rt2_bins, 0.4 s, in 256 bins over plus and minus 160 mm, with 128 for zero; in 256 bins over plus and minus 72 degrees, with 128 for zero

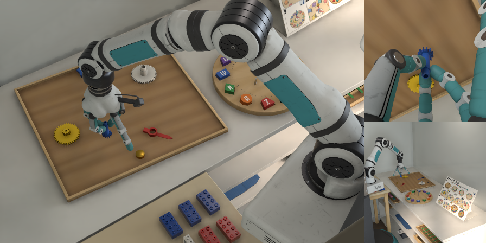R 634 179 103, 0 1 -100, 43 90 1, 9, tips 0 -12 145, 97 -32 142, 7 11 144, -7 10 145, -98 -32 141. Base. Camera -101 772 1316, 38 -48 -79, -77 -64 2

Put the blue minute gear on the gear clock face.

0 97 45 136 128 128 125 255 128 128 128 126 129 129 128 128 128 128 128 128 128 128 128 128 128 128
